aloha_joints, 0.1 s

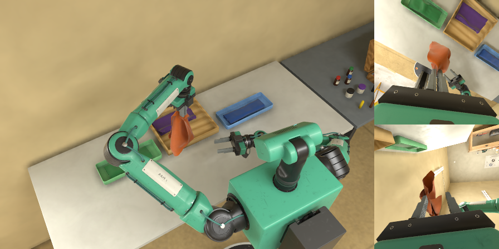R joints 30 46 -58 119 -45 15 -86, 483 -16 238, 27 96 4, -96 27 -1, 47. L joints 126 32 -104 96 120 -93 85, 554 126 482, 0 0 -100, 39 -92 0, 4. Torso joints 754. Base. Camera -326 536 1566, 58 -28 -77, -46 -89 -2
[2.191, 0.553, -1.810, 1.682, 2.095, -1.617, 1.479, 0.03, 0.523, 0.810, -1.005, 2.083, -0.777, 0.255, -1.504, 0.43, 0.754, 0.000, 0.000, 0.000]

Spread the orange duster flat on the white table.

[2.207, 0.542, -1.825, 1.667, 2.108, -1.610, 1.632, 0.01, 0.501, 0.779, -1.012, 2.079, -0.793, 0.223, -1.521, 0.43, 0.754, 0.000, 0.000, 0.000]
